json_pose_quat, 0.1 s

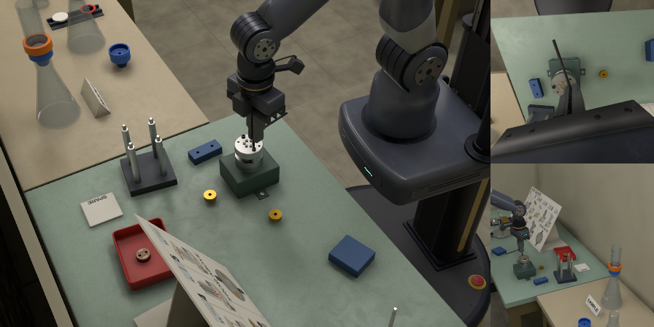R 409 26 143, 0 1 -100, -38 93 0, 3. Base. Camera 741 886 1009, -24 -66 -72, -93 36 -2
{"arm": {"position": [0.409, 0.026, 0.143], "rotation": [0.003, -0.191, 0.982, 0.002], "gripper": 0.003}, "base": [0.000, 0.000, 0.000]}

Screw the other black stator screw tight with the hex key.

{"arm": {"position": [0.409, 0.025, 0.143], "rotation": [0.002, -0.242, 0.970, 0.002], "gripper": 0.000}}
